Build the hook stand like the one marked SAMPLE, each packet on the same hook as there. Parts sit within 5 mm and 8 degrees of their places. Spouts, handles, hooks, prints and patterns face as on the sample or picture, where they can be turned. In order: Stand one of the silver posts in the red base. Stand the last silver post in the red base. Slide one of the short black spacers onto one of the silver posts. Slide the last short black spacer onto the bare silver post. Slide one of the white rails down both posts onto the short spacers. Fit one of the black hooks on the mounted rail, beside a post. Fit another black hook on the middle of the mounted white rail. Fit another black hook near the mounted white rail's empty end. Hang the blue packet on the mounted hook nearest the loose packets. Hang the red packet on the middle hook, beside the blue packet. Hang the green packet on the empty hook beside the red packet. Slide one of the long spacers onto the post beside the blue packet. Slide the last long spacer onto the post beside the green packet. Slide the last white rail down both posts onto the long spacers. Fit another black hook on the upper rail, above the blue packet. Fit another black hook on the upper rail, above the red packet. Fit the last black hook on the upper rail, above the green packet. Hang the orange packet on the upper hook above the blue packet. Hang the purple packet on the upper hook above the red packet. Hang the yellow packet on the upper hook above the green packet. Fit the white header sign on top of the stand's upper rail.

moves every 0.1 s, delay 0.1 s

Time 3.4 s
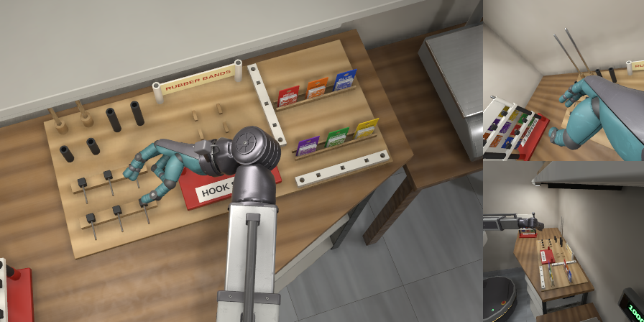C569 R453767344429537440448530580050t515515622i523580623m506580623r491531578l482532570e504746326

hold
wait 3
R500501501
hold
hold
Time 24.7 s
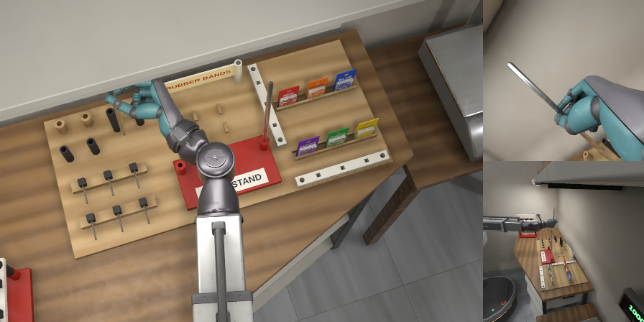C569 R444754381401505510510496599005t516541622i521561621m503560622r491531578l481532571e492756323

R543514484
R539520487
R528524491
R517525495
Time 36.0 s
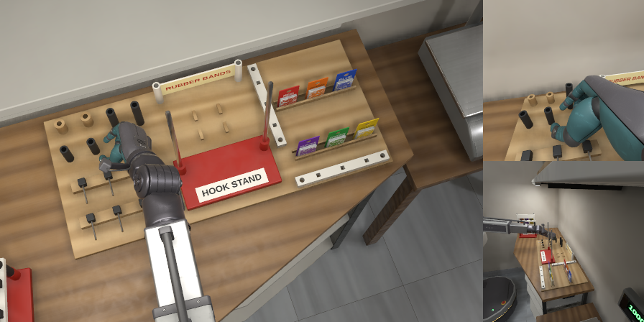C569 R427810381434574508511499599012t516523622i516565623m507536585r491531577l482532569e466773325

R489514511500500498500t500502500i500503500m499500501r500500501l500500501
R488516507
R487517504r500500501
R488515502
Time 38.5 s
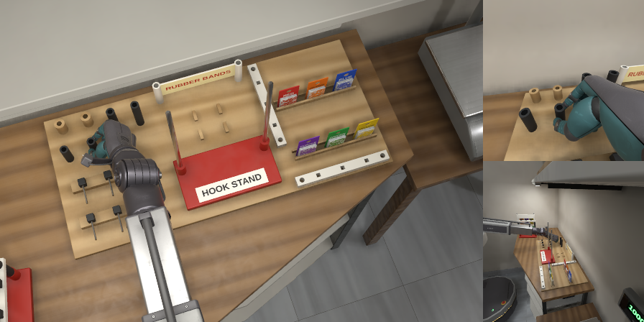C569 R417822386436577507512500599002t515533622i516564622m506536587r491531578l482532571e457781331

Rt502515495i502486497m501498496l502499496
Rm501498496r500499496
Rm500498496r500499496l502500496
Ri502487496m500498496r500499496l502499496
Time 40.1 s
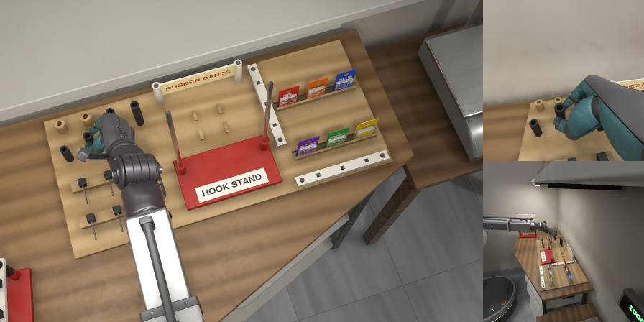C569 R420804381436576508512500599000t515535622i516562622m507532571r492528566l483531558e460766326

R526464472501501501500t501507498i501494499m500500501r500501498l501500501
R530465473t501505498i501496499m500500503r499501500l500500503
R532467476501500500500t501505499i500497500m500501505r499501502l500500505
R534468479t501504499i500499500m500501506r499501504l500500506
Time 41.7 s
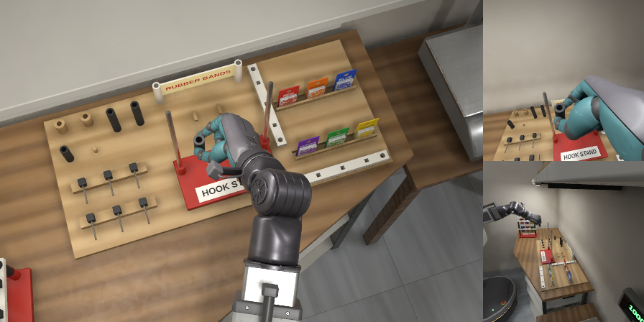C569 R484748357435575512514496599000t515535622i516562622m507532574r492529567l483531558e513722300

R544477518t502512496i502487497r499501499
R542479522499499500500t502514495i502485496m500500499r499501498l501500501
R541481527498499499500i502487497l501500500
R539485531t502513495i502488497m500500498r500500497l500500499
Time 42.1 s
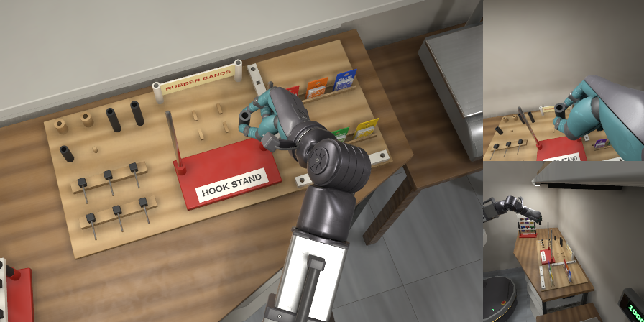C569 R504737364435575511513497599000t515534622i516562622m507532572r492529566l483531558e529712308

R535491537499500499500t502511496i502490498
R528497540498500499500t501509497i501493498
R516506536498499499500t501507498i500495499m500500501r500500499l501500502
R505514528t501505498i500497499m500500503r500501501l501500504
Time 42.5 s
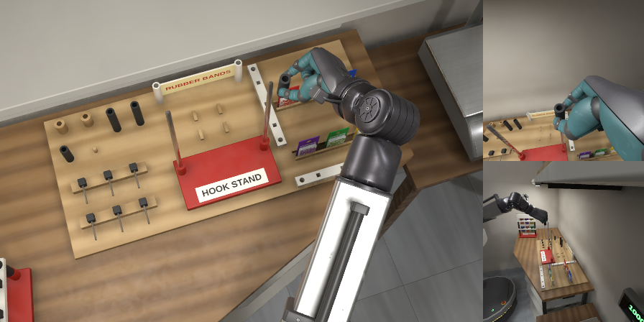C569 R519733379436576508512500599000t515534622i516562622m507532571r492529564l483531557e543706325

R497517516t501504499i500498500m500501506r499501504l501500505
R494515505i500498500m500501507r499501505l500500506
R496509501m500501506r499500504l500501506
R498503500t500507498i500496499
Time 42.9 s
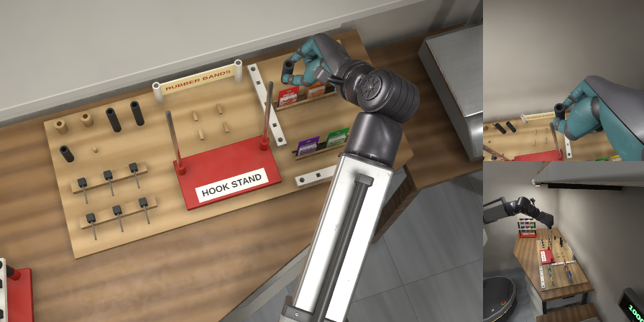C569 R520739387436576507511500599000t515533622i516562622m507533576r492530569l483531561e544711333

Ri501495499m500500501r500500499l501500501
Rt500507498i501493499m500500498
Rt501511496i502489497m500500497r500500496l501500498
R500500501499500500500t502515494i502484496m500499496r500499496l501500497
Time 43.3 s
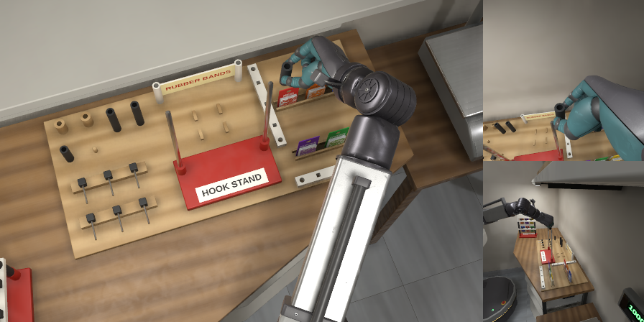C569 R519740387436577507512500599000t515534622i516563622m507533579r492530571l483531563e543712333

R498500501i502485496m500499496r500499496l501500497
R496500501t502515494m500499496r500499496l501500497
R494501502500500499500t502513495i502486497m500499496r500500496l501500497
R494501502t501511496i501489497m500500496r500500496
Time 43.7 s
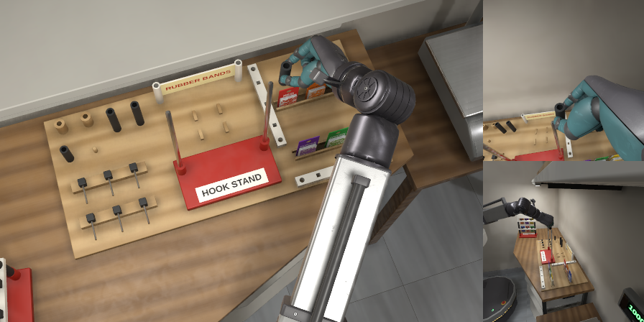C569 R519740387436577507511501599000t515535622i516562622m507533574r492529567l483531559e543711333

R494500502t501509497i501491498
R494500501500500499500t501508498i501494499m500500499
R493500501t501506498i501496499m500500502r499501500l501500502
R493500502t501505498i501497499m500500505r499501502l501500504
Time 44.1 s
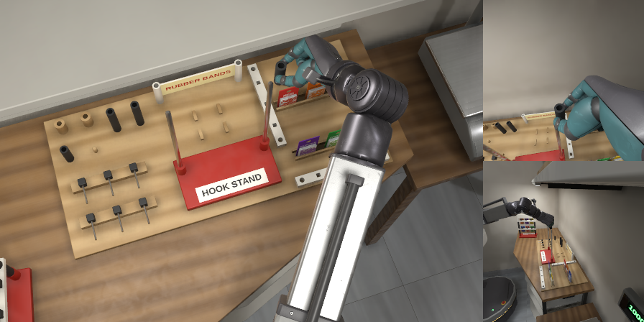C569 R517740388437577507512501599000t515534622i516562622m507533570r492529565l483531557e541711333

R494501502i500498500m500501506r499501504l500500506
R495502502500501499500t501504499i500498500m499501507r500501505l500501506
R496503501t501506498i500497499l500501505
R497504501t501509497i501492498m500501502
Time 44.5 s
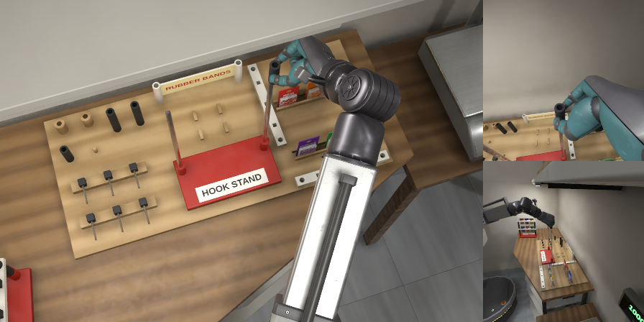C569 R514740388438578507512500599000t515534622i516563622m507533577r492530569l483531561e538711333

R498505501t501511497i502489498m500500497r500499496l501500499
R499505501t501514495i502485496m500499496l501500497
R499505500t501515495i502484496m500499496l501500496
R499505500i502485496m500499496r500499496l501500496
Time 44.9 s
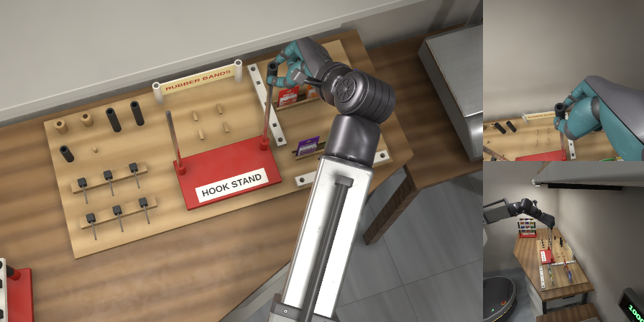C569 R513742388438578507512500599000t515535622i516562622m507533576r492530569l483531562e537713333

R499505501t502513495i502487497m500499496r500500496
R499506501t501511496i501491498m500500496r500500496
Rt501509497i501494499
R500502501t501507497i500496499m500500501r499501499l501500501
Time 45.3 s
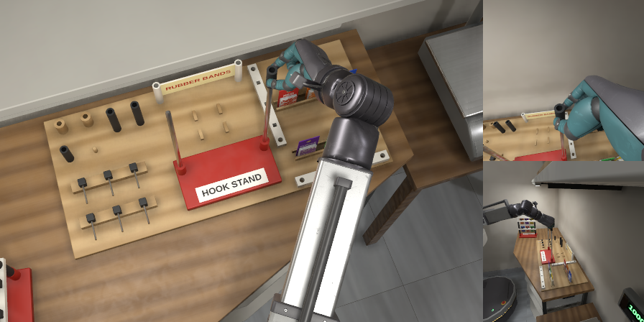C569 R513745388438578507512500599000t515534622i516561622m507532572r492529565l483531558e537715333

Rt501506498i500498499m500500504r499501501l501500504
Rt501505499i500498500m500501506r499501504l500500505
Rt501504499m500501506r500500505l500500506
Rt501507498i501495499
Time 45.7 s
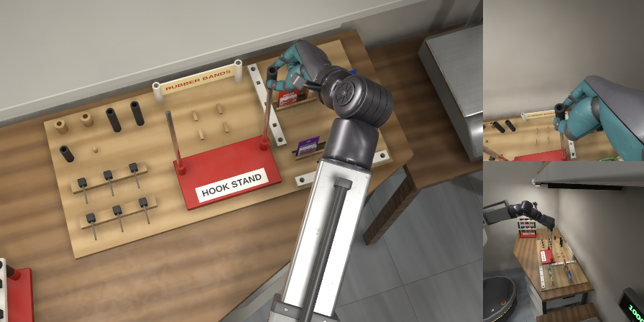C569 R513745388438578507512500599000t515534622i516562622m507533575r492530567l483531560e537716333

Rm500500501r499500500l501500502
R498500500t501508498i501494499r500500498
Rt501511497i501490498m500500498r500500497l501500499
R499500501t501515494i502485496m500499496r500499496l501500497
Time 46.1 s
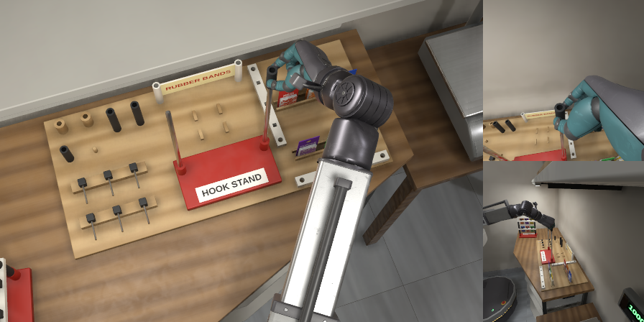C569 R513745388438578507512500599000t515534622i516563622m507533578r492530571l483531563e537716333

Rt501514495i502486497m500499496r500499496
Rt501511496i501490498m500499496r500499496l501500497
R499502501t501507498i501493499m500500497r500500497
R499510500t501506498i501495499m500501500l501500501
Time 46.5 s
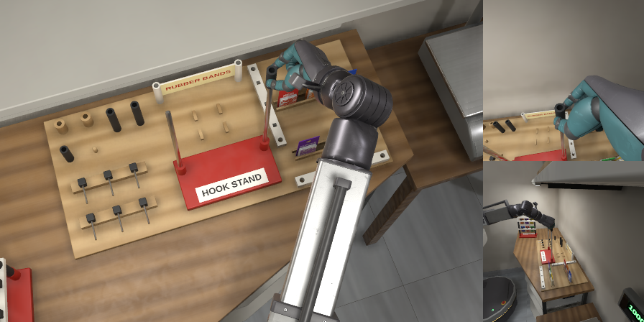C569 R513745388438578507512500599000t515535622i516562622m507532574r492529567l483531559e537716333

R499519500t501505498i500497499m500501503r499501501l501500503
R500528501t501504499i500498500m500501505r499501503l500501505
R500533501t501503499m500501506r499501504l500501506
R500537501t501505499i501497500m500501505r500501504l500501505
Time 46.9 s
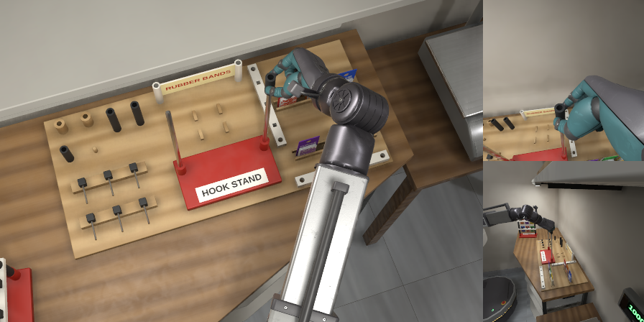C569 R513753388438578507512500599000t515534622i516563622m507533575r492529568l483531560e537722333

R499536501t501507498i501495499m500500503r500500501l501500503
R499536500i501494499m500500499r500500498l501500500
R499536500l501500499
R500536501t501509497i501490498m500499496r500499496l501500498
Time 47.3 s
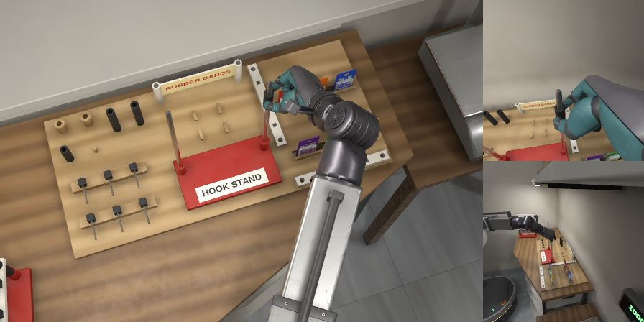C569 R513769388438578507512500599000t515534622i516563622m507534580r492530572l483531564e537736333

R500536501t501510496m500499496r500499496l501500497
R500536500t501509497i501493498m500499496r500499496l501500497
R499536500t500507498i500495499l501500499
R499536501t500505498i500496499m500500501r500500499l501500501
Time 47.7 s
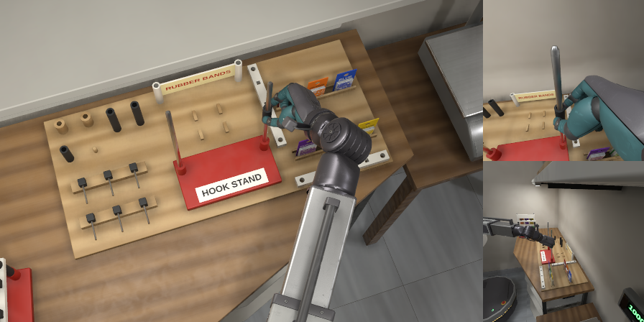C569 R513785388438578507512500599000t515534622i516562622m507533575r492529568l483531560e537749332

R499536501t500509497i501491498l500500502
R500535500t501513495i502486496m500500501r500501498l501500501
R500532500t502512496i502487497m500500497r500500497l501500499
R500525501i502489498r500500496l501500498
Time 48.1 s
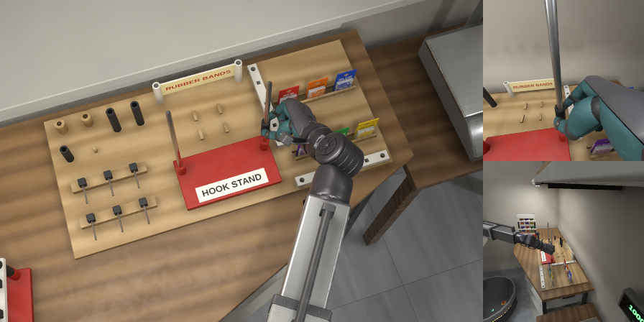C569 R513801388438578507512500599000t514534622i516562622m507533576r492529568l483531561e537763332

R500517501t502515494i502486496m500500496l500500498
R500508500t502514495i502487497m500500497r499500496
R499503500t501511496i501491498l500500499
Rt501509497i501492498
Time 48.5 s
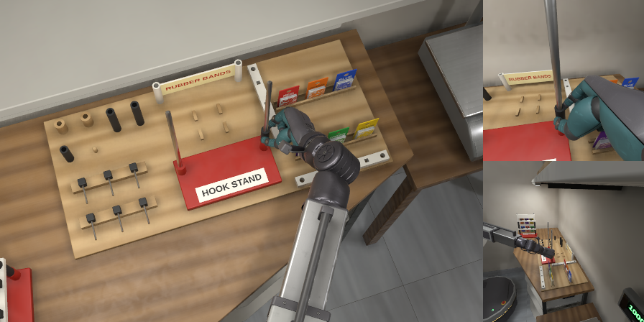C569 R513809388438578507512500599000t515535622i516562622m507533572r492529565l483531558e537769332

Rt501508498i501494499r500500499l501500501
Rt501505498i501496499m500500501
Rt500502500i500499500l500500501
Rt500500499i500501500m500500501l499500500
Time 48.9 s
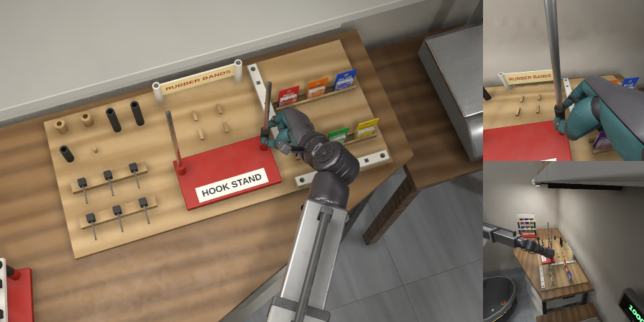C569 R513809388438578507512500599000t515534622i516562622m507533571r492529564l483531557e537769332

Rm500500499l500500499
Rt500500499i500501500m500500499l501500500
Rt500499500l501500500
Rt500497500i499503500
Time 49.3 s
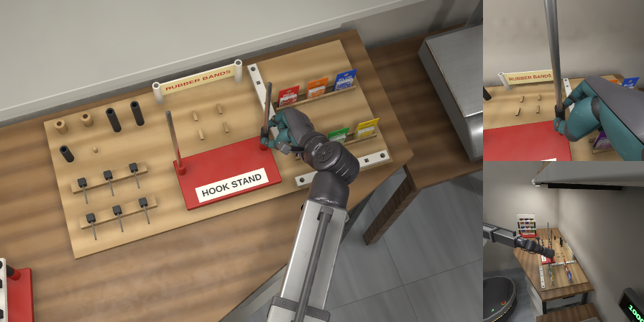C569 R513809388438578507512500599001t515533622i516564622m507533571r492529564l482530557e537769332

Rt500492500i499507500m500500504r500500503l500500504
Rm500501506r500499506l500500505
Ri500504500m500502511r499501509l500501510
Rt500498500m500501505r499501506l500501506
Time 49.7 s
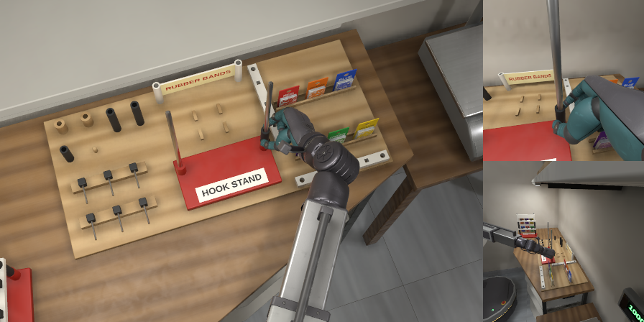C569 R513809388438578507512500599009t515527622i515569622m507533574r492529567l482530560e537769332

Rm500500507r499501505
Rm499501506r500501503l501501502
Rr500501503l501501502
Rr500501503l500501502
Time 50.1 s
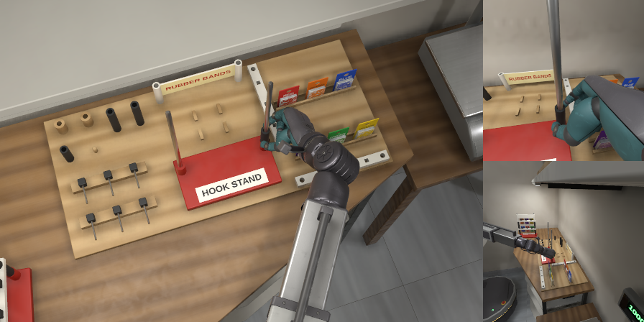C569 R513809388438578507512500599013t515525622i515570622m507534583r491530574l482531566e537769332

Rm500501502r500501503l500501502
Rm500501502l500501504
Rm500501501
hold
Rl500500501
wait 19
R508496500
R517491498
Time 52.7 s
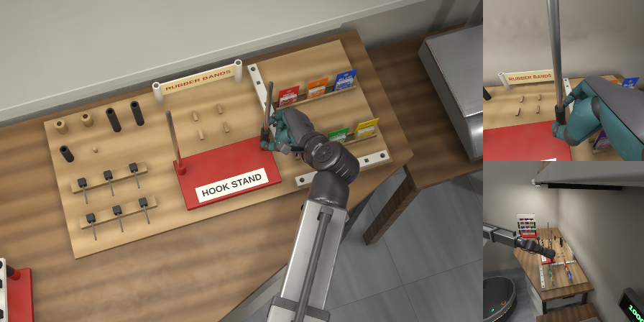C569 R513809388438578507512500599014t515525622i515570622m506536586r492531579l482532570e537769332

R522487497
R522485494
R513478485
R501473476
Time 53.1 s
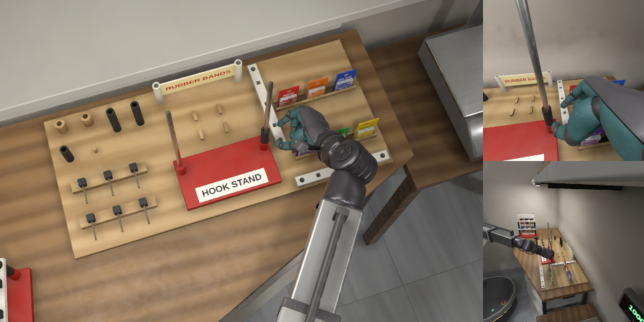C569 R522804387438578507512500599014t515525622i515570622m506536586r492531579l482532570e544765331

R485474470
R472478468
R462483469
R458488472500499501500
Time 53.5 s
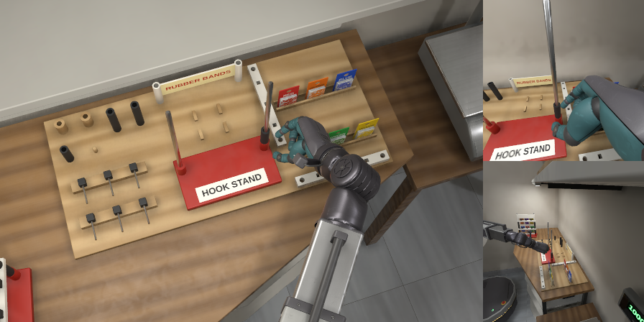C569 R517792374438578508513500599014t515525622i515570622m506536586r492531579l482532570e539756318

R455493476
R454496479
R452499482
R450502485
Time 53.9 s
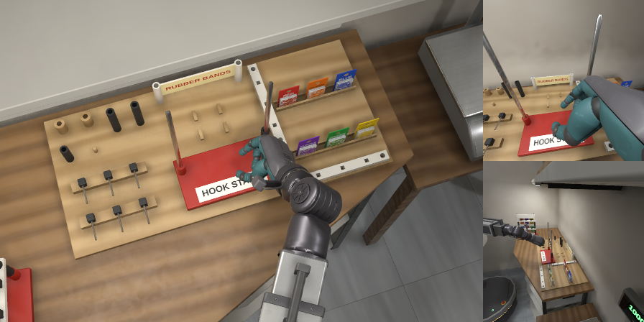C569 R498789363438578508512500599014t515525622i515570622m506536586r492531579l482532570e523753306

R450505490
R449507493
R449508496500500501500
R449509500
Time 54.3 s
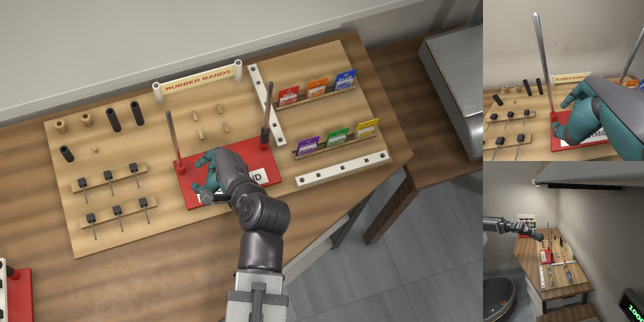C569 R475790357438578507512500599014t515525622i515570622m506536586r492531579l482532570e505754300

R449511504
R450513508
R452513511500499501500
R453514515
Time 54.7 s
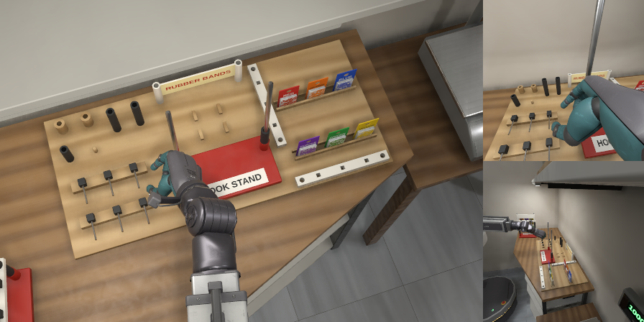C569 R453795358437578508512500599014t515525622i515570622m506536586r492531579l482532570e487758301

R454515519
R456516522
R458517524
R460517526
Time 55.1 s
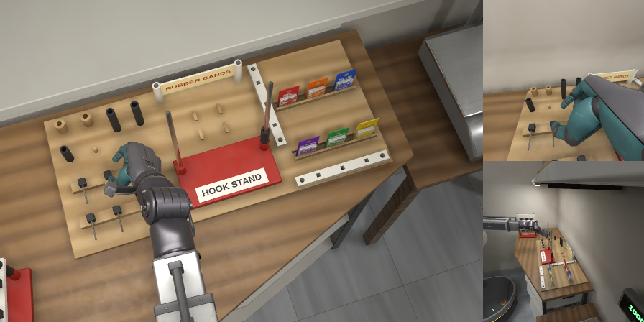C569 R432802365437577507511500599014t515525622i515570622m506536586r492531579l482532570e470764310

R461519528
R464521528
R470521523
R477520516
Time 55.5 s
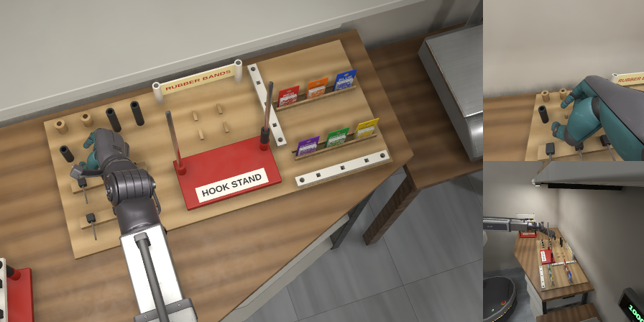C569 R415810376437577507511500599014t515525622i515570622m506536586r492531579l482532570e455771322

R482519509
R485518504
R488516502
R491512502
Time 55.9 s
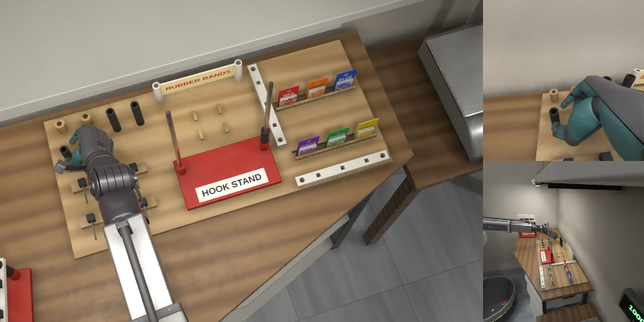C569 R405818381437577507511500599014t515525622i515570622m506536586r492531579l482532570e447778326

R495506502
R499502501
hold
hold
hold
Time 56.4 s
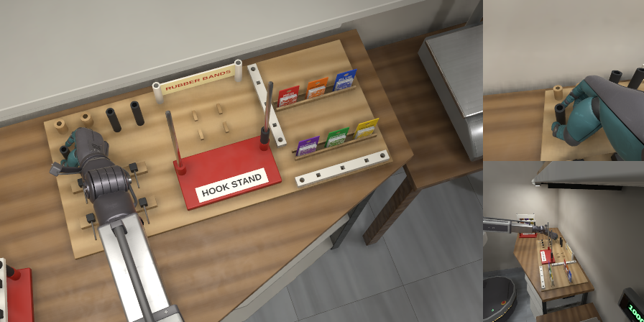C569 R403822381437577507511500599014t515525622i515570622m506536586r492531579l482532570e445781327

hold
hold
R501500501
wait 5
Ri500502500
Rt501503500i500501500
Rt501507500i500497500
Rt500504500i500493500
Rt500504501i500492500
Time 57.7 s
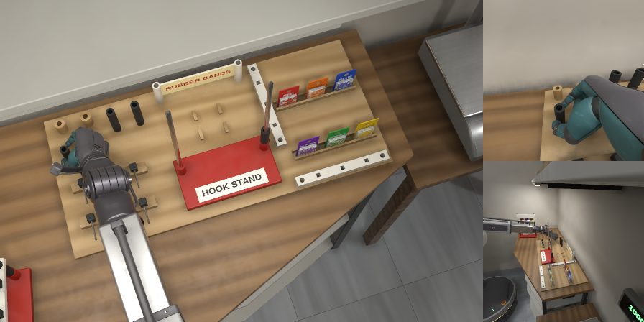C569 R403822381437577507511500599009t515528622i515570623m506536587r492531579l482532570e445781327

Rt500503500i501493499
Rt500503500i500498500
Rt500504500i500499500
Ri500501500
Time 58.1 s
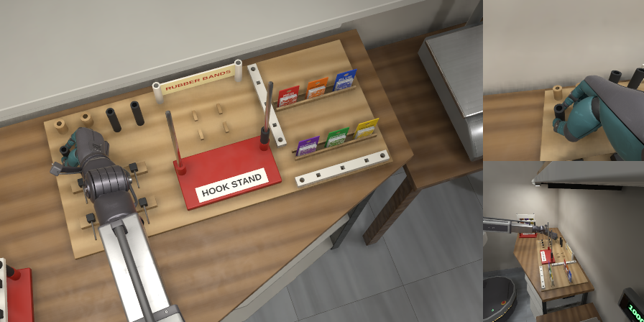C569 R403822381437577507511500599003t515531622i516563622m506536587r492531579l482532570e445781327

Ri500498500
Rt500503499i500497500r500500499
Rt501509496i501491498m500499497r500499497l501499498
Rt501515494i502486497m500498496r500499496l501499496
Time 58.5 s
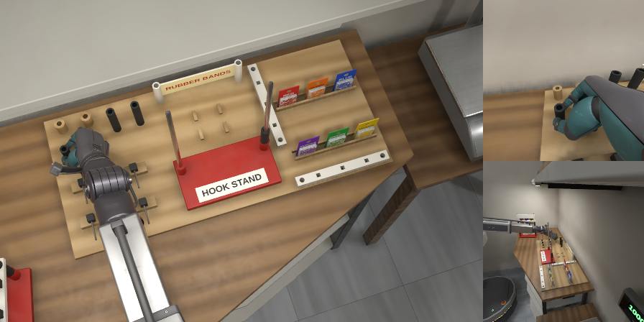C569 R403822381437577507511500599001t515533622i516563622m506536587r492531578l482532570e445781327

Rt501514495m500498496r500499496l502499496
Rt501514495i502486496m500498496r500499496l502499496
Rm501498496r500499496l502500496
Rt501512496i501490497m501499496r500499496l501499496
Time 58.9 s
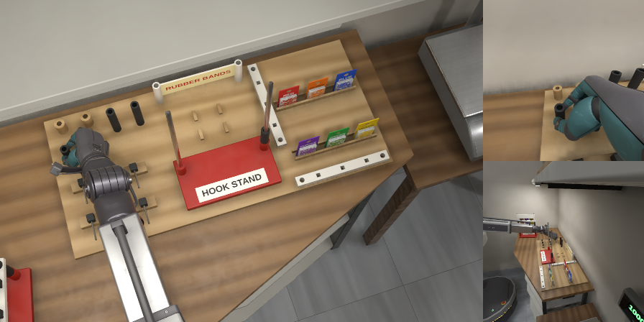C569 R403822381437577507511500599000t515534622i516562622m506534582r492530574l483531565e445781327

Rm501499496r500499496l501499496
R501494500t502515495i502486497m500499496r500499496l500499496
R501486500m500499496r500499496
R501480500m500499496r500499496
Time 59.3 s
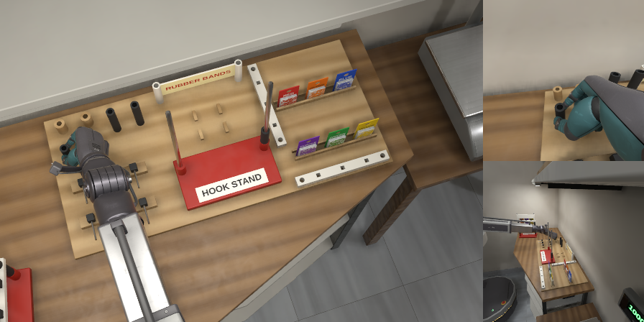C569 R403820381437577507511500599000t515535622i516563622m507532577r492529570l484530560e445780327

R502476500m500499496r500499496l500501498
R506469499t501511496i501491498m500500496r500500496
R512461498t501508497i501494499
R518457497t501506498i501496499m500501499l500500501
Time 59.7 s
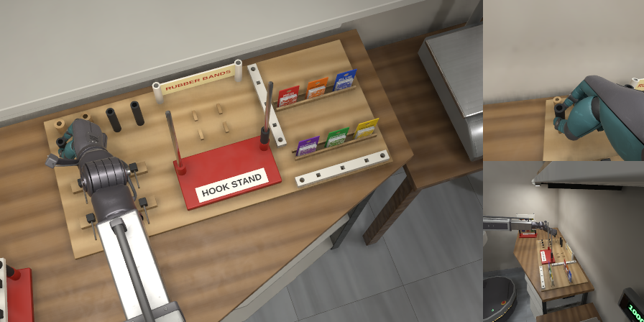C569 R405808381437577507511500599000t515534622i516561622m507532572r492528566l483531557e446771326

R522454496t501505499i500498500m500501503r500501500l500500504
R523454496t501504499i500499500m500501505r500501502l500500505
R524454496i500499500m500501507r499501504l500501506
R525455495t500503499m499501506r499501504l500501506
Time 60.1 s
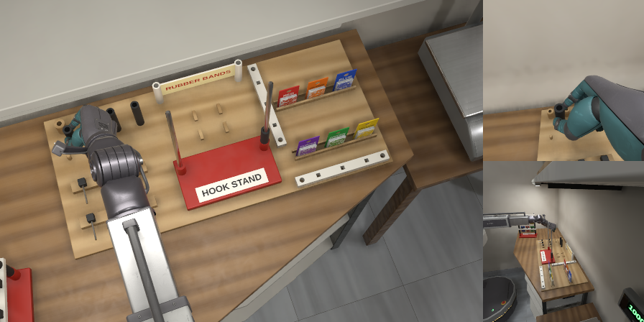C569 R414788379437577507511500599000t515533622i516563622m507533575r492529568l483531560e454754324

R526455495t500505498i500496499
R527456496499500500500t501508498i501494499m500500501r500500499l501500502
R527457496t501509497i501491498m500500497r500500496l501500498
R527457495t502513496i502487497m500499496r500499496l501500497
